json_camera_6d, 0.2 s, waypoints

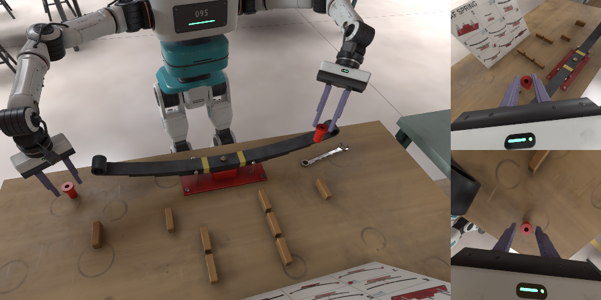R -469 105 802, -3 66 75, -72 51 -47, 54. L 276 -70 761, -33 94 11, -89 -35 28, 32. Base. Camera 743, 3 -66 -75
{"right": {"position": [-0.469, 0.105, 0.802], "rotation": [0.691, 0.558, -0.460, -0.723, 0.509, -0.468], "gripper": 0.054}, "left": {"position": [0.276, -0.070, 0.761], "rotation": [-0.296, 0.002, -0.955, -0.895, -0.350, 0.277], "gripper": 0.032}, "base": [0.000, 0.000, 0.000]}

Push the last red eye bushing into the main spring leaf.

{"right": {"position": [-0.469, 0.105, 0.802], "rotation": [0.691, 0.558, -0.460, -0.723, 0.509, -0.468], "gripper": 0.014}, "left": {"position": [0.276, -0.070, 0.761], "rotation": [-0.296, 0.002, -0.955, -0.895, -0.350, 0.277], "gripper": 0.000}, "base": [0.000, 0.000, 0.000]}
